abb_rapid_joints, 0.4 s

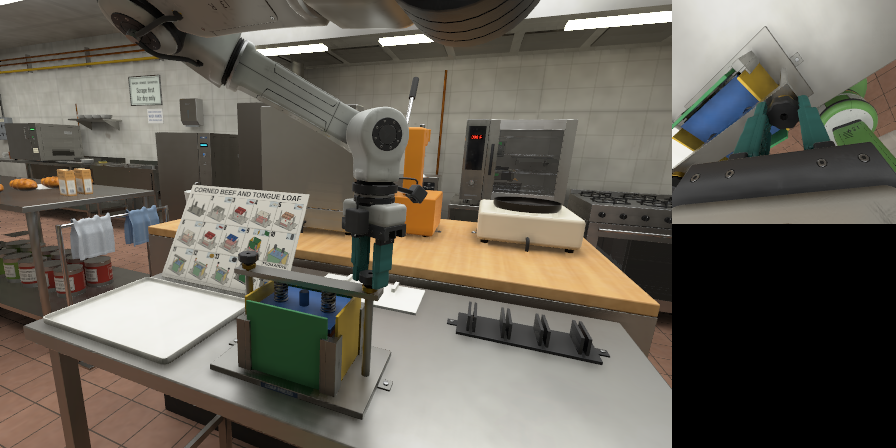R joints -98 97 119 134 -74 -65 157, 524 170 194, 0 0 -100, -26 -97 0, 35. Torso joints 590. Base. Camera 56 -87 400, 80 56 -22, 58 -82 3
MoveAbsJ [-98.2,97.1,118.8,134.1,-74.3,-64.6,157.3], vmax, fine, tool0;
g_MoveTo 34.5;
Set_torso [590.1];
Set_base [0.0,0.0,0.0];

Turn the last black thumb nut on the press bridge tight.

MoveAbsJ [-98.2,97.0,118.8,134.0,-74.3,-64.6,157.3], vmax, fine, tool0;
g_MoveTo 49.5;
